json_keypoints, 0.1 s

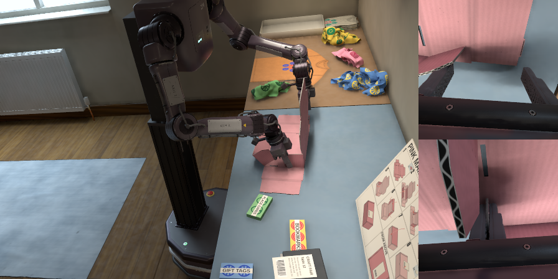R 452 -91 18, 36 2 -93, -7 100 0, 3. L 471 263 46, 13 -12 -99, -6 99 -13, 96. Base. Camera 723 -1305 1022, -37 74 -56, 93 34 -16
{"right": {"points": [408.8, -93.9, 129.4, 453.1, -102.2, 17.6, 451.5, -79.8, 17.6]}, "left": {"points": [455.7, 276.9, 164.5, 467.5, 320.3, 38.9, 473.9, 205.1, 53.6]}, "base": [0.0, 0.0, 0.000]}

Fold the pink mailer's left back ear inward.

{"right": {"points": [409.7, -93.7, 116.9, 452.0, -100.5, 4.3, 450.5, -80.3, 4.4]}, "left": {"points": [409.2, 252.6, 162.9, 437.9, 302.0, 42.4, 443.6, 186.4, 52.4]}}
